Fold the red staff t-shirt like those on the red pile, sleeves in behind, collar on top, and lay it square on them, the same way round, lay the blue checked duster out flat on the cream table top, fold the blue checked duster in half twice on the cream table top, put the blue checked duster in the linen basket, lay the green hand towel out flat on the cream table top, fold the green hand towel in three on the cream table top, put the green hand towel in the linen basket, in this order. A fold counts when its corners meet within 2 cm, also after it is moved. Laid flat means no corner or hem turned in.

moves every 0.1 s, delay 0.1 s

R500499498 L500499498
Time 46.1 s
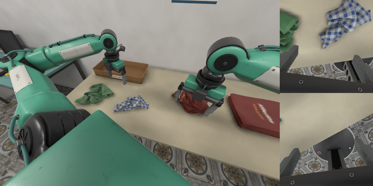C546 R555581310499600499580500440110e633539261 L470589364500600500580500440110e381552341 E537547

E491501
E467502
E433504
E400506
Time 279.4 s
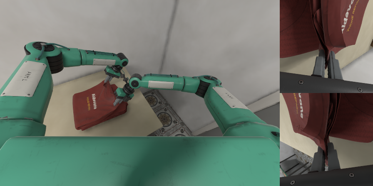C555 R463637324436570468563571531007e590595328 L438637373436570468437429469007e411557335 E500555

R508512502498500505500 L508511502498500505500
R508511502498500505500 L508511502498500505500e525512505
R508511503498500505500 L508511503498500505500
R507511502498500504500 L507510503498500504500
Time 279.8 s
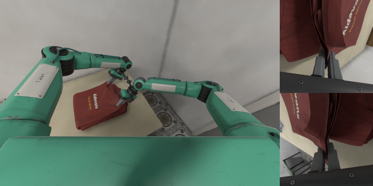C555 R466642326432565466558576529007e594601324 L442642374432564466442423471007e420562337 E500555

R506510502498500504500 L506510502499501504500
R505508502498500503500 L505507501499501503500
R504505501499500502500 L504505500499500502500
R502502499
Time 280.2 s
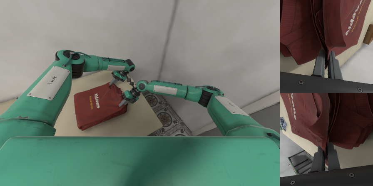C555 R468647327428560464554580526007e597606320 L444647376428560465447420473007e427567338 E500555

R501500499500500501500
hold
L500499499
hold
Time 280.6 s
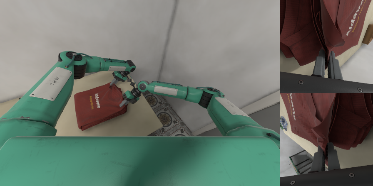C555 R469648328427559464553581526007e598607319 L445648376428559464447419474007e428568338 E500555

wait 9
R501501500e499499501 L501501499499500501500
R502504500499500501500 L502503500
R504506501 L504506501
R505508500499500501500 L505508501500500502500
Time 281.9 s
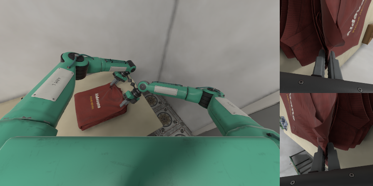C555 R469649328427558464552581526007e598607319 L445649376427558463448419474007e430569338 E500555

R505508500500500502500 L505508501
R505508501500500502500 L504507501499500502500
R504506501 L503506500
R503504500499500501500 L502505500
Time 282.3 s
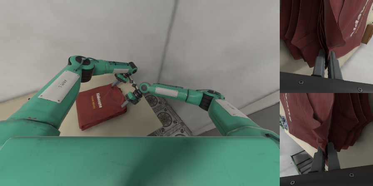C555 R471653329426556463550583526007e599610316 L447653377426556463450417475007e434573337 E500555

R501502500
R501501500
hold
hold
R501497500501500499527 L501497499500500499527
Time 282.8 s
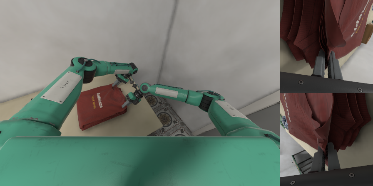C555 R472654329425555463550583525007e599611316 L447654378426555463450417475007e436574337 E500555

R502494500 L502495500
R502495500500500500500 L502495500
hold
hold
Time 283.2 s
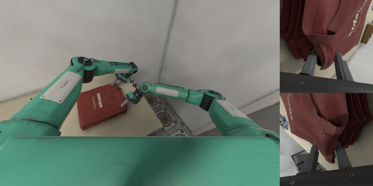C555 R472652329426556463550583525033e600610316 L448652378426556462450417475034e436574338 E500555

hold
R504501501501500499500 L504500501501500500500
R509501503501500498500 L508500503501500499500
R514500506501500497500 L513499505502500497500
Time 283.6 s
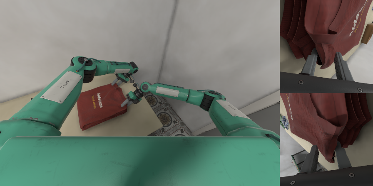C555 R473652330426556463550583525033e600610316 L449652378426556463450417475034e437574338 E500555

R516498507502500496500 L515498506502500496500
R516496507503500495500 L516496507502501495500
R515493507503500494500e508483507 L515493507503500495500
R513490506503500494500 L513490506504500494500
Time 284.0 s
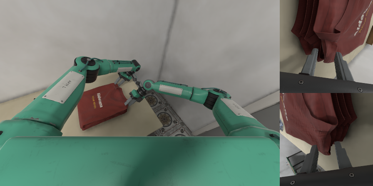C555 R480651333429562465555579528034e604606316 L455652382430562465445421473034e440574337 E500555

R511488505503500494500 L511488504503500494500e501488501
R508487502503500494500 L508486502503500494500
R505484501503500494500 L505484501503500494500
R503483501503500494500 L502483500503500493500
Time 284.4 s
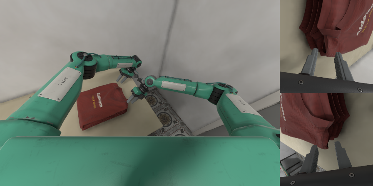C555 R484646335435569468562572531034e606599319 L460646384435569468438428469034e439568338 E500555

R501482500503500493500 L502483500503500493500
R501482500503500493500 L501482500503500494500
R502482500503500494500 L502482500503500494500
R502483500503500495500 L502483500503500494500
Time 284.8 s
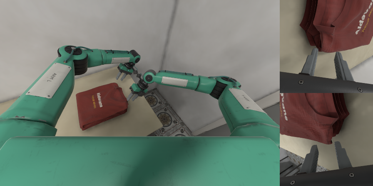C555 R485639336442577472569564534034e606591323 L461639384442576471431436466034e432562339 E500555

R502485499503499495500e496483508 L502485500503500495500
R501488500502500496500 L501488499502500496500
R501491500501500497500 L501491499501499497500
R501495499501500498500 L501494500
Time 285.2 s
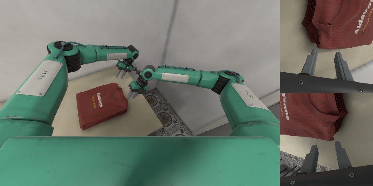C555 R486634336448581474573558536034e605584327 L462634385448581474427442464034e427557338 E500555

R500497499
hold
hold
hold
B499502501
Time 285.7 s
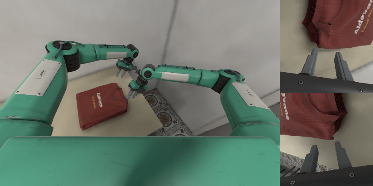C555 R486633336449582475573557537034e605583327 L462633385449582474427442463034e426557338 E500555

B497507502
B495513504
B493518506
L496499498 B491522507
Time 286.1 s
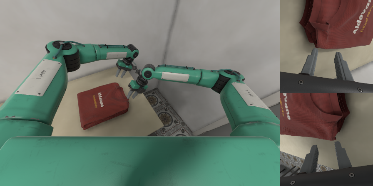C555 R486633336448582475573558537034e604583327 L462633385448582474427442463034e425557338 E500555

B489527509
B487532510
B484536512
B483540513
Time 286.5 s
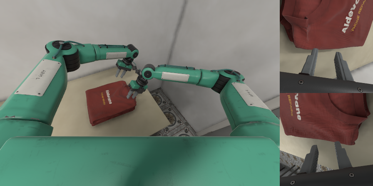C555 R486633336448582475573558537034e604583327 L462633385448582474427442463034e425557338 E500555

B481544515
B480548516
B478552517
B477555518
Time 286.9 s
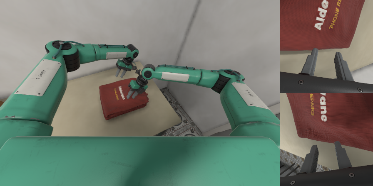C555 R486633336448582475573557537034e605583327 L462633385448582474427442463034e425557338 E500555

B475558520
B474561521
B473563521
B472565521
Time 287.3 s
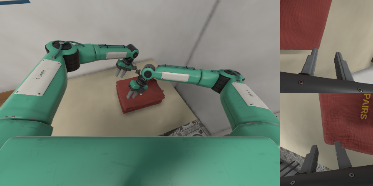C555 R486633336448582475573557537034e605583327 L462633384448582474427442463034e425557338 E500555

B471566522
B471567522
B471568523
B470569523
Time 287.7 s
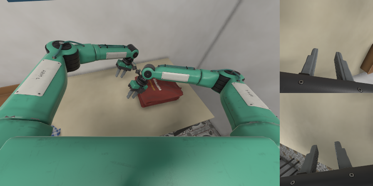C555 R486633336449582475573557537034e605583327 L462633385449582474427442463034e426557338 E500555

B470569523
B471568523
B471568523
B471566522
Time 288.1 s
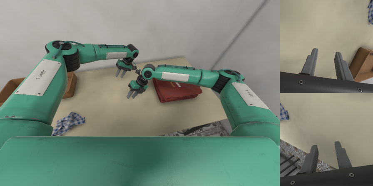C555 R486633336449582475573557537034e605583327 L462633385449582474427442463034e426557338 E500555

B472565521
B473563521
B474561521
B474559520
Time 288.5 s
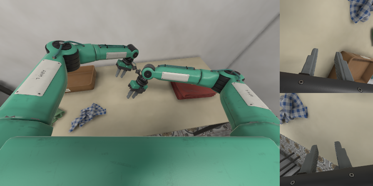C555 R486633336449582475573557537034e605583327 L462633385449582474427442463034e426557338 E500555

B476556518
B478553517
B479549516
B480546515
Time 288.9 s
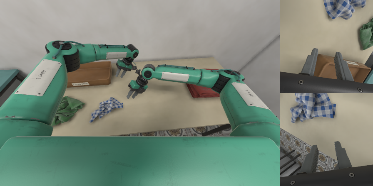C555 R486633336449582475573557537034e605583327 L462633385449582474427443463034e426557338 E500555

B482542514
B485537513
B486533511
B488529509
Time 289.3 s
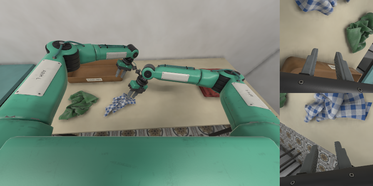C555 R486633336449582475573557537034e606583327 L462633385449582474427443463034e427557338 E500555

B490524508
B493518507
B494514505
B496509503
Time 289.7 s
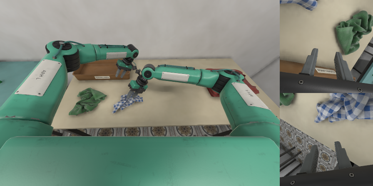C555 R486633336449582475573557537034e606583327 L462633385449582474427443463034e427557338 E500555

hold
hold
L502499499
hold
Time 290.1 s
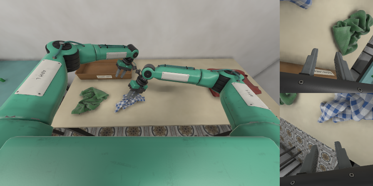C555 R486633336449582475573557537034e605583327 L462633385449582474427442463034e426557338 E500555

hold
hold
R504499499501500499500 L498498494503497498500
R509498500503500498500 L496497490506494496500
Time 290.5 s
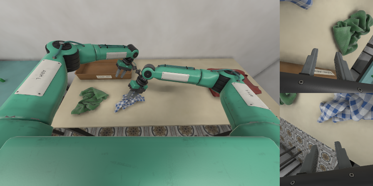C555 R486633336449582475573557537034e605583327 L462633385449582474427442463034e426557338 E500555

R513497501504500497500 L493495485508491493500
R516496501505500497500 L492494482510489492500
R518496501505500497500 L491494481511488491500
R519497501505500496500 L491494481511488491500
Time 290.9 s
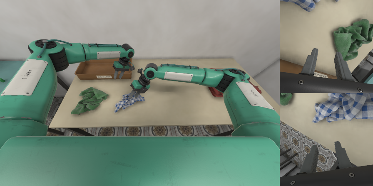C555 R490632337451584478575554539034e609580326 L460632380457587477427452451034e412554335 E500555

R518497501505500496500 L491494482511487491500
R518496502505500496500 L492494482511487491500
R518496502505500496500 L492494482511488491500e464495481
R519496501505500497500 L492493482511488491500
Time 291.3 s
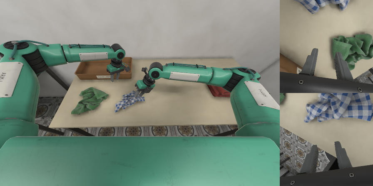C555 R499631338456589486578545543034e614577324 L456629372475596488435474429034e395552328 E500555

R519496501505500497500 L491493482511487491500
R519496502506500496500 L491493482511488491500
R518496501505500496500e510489496 L491494483511488492500
R518497501505500496500 L491495484511488492500
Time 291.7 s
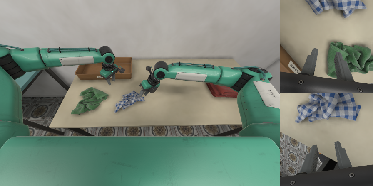C555 R508630339461592493580538547034e620574322 L452627364489599501447496415034e379551318 E500555

R519498501505500496500 L491496484510487492500
R520497501505499496500 L491496484509487492500
R521498501503496495500 L490497483504485495500
R521499501501495494500 L489499482499482498500e490498489
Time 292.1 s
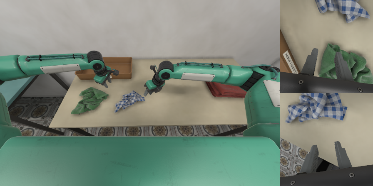C555 R516629340466594500582530549034e625569319 L448625358499599516465515407034e367552307 E500555

R521499500501494494500 L490501482497481499500
R522499500501494494500 L490501483497482498500
R522499500501494494500 L489502482497482498500
R521499500501494494500 L488502482497481499500
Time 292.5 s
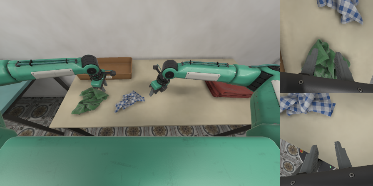C555 R525629341474597499579522557034e629567316 L444626350499599513492513401034e363553302 E500555

R522500500501494493500 L489502482497481499500
R522500500501494493500 L490502483497482498500
R522499500501494494500 L489503483497482498500
R522499500501494494500 L489503483497482499500
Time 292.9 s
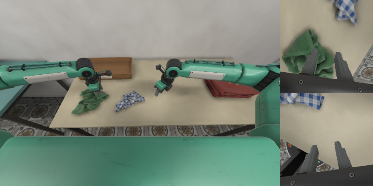C555 R534629341484599499575513564034e632565314 L439627343498600508520509402034e359555296 E500555

R522499500501494493500 L490502483497482499500
R522499501501494493500 L490502483497482498500
R521499501501494494500e505493496 L490502484497482498500
R519500500501495495500e505493496 L491502485498484499500e495499488
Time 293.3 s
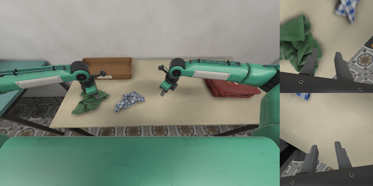C555 R544629342493600499570505571034e635562312 L434628336499600504546504411034e355556290 E500555

R515500499500496496500 L493501488498488499500
R511499500500497497500 L495500492498491499500
R506500500500498498500 L498501495499495500500
hold
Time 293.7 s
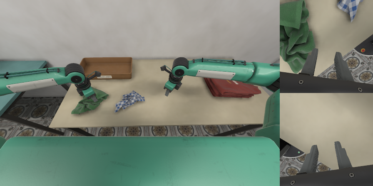C555 R550629343499600500566501576034e637560310 L431629332500600500562500422034e352556285 E500555

hold
hold
R495502502501497500516 L506502498500497500516
R488506506500493500500 L512506497500494500500
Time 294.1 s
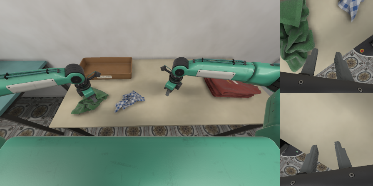C555 R551629343500600500565500576034e637560310 L431629331500600500563500423034e352556285 E500555

R481510510500490500500 L517510496500491500500
R476512513500487500500 L521512496500489500500
R474513514500486500500 L523513495500489500500
R474513514500486500500 L523513495501489500500
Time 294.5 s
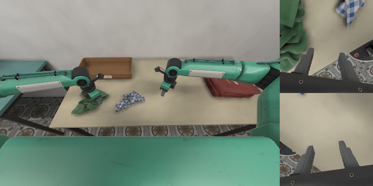C555 R543633347500600500553500585050e630562316 L437633330500600500573500431050e355558291 E500555

R475513513501485500500 L523513495501488500500
R475513513501485500500e474505517 L523513495500488499500e515508520
R476512512500487500500e474504516 L521513495500489499500e515508518
R478511512500488500500 L519511496500490500500e514508517
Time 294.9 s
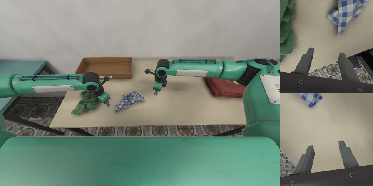C555 R532639353500600500534500594050e619565324 L447639328500600500584500445050e361562300 E500555

R483509509501490501500 L516508497500492500500
R488506506501493501500 L512506497500494500500
R494503503 L507503497
R498500500500499500500
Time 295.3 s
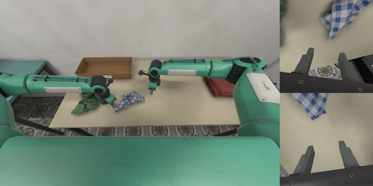C555 R524643357500600500519500598050e611567328 L454643327500600500590500456050e367565305 E500555

hold
hold
L503506499500500500510
L505513498
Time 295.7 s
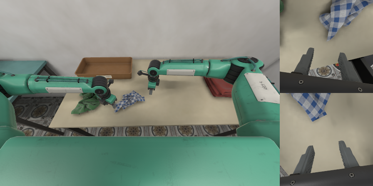C555 R523643358500600500518500598050e610567329 L454644327500600500590500456050e367565306 E500555

L508521496
L510526494
L511528493
L510526494
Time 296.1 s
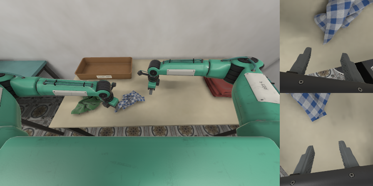C555 R523643358500600500518500598050e610567329 L457652326500600500590500456060e370571308 E500555

L508521496e510510507
L506514497
L503507498501500500500
hold
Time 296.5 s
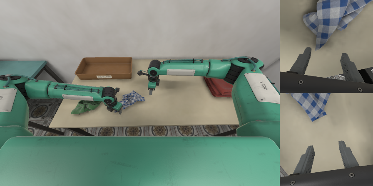C555 R523644358500600500518500598050e610567329 L461662324500600500590500456060e374576311 E500555

hold
hold
L500499499498500497470
L498500500496500493500
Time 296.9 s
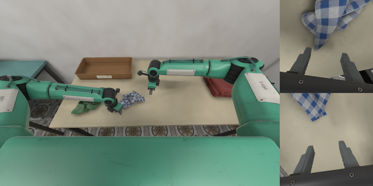C555 R523644358500600500518500598050e610567329 L461663324500600500590500457060e374576311 E500555

L496501501495500489500
L495501501494500486500
L495501500493500485500
L495500501493500486500
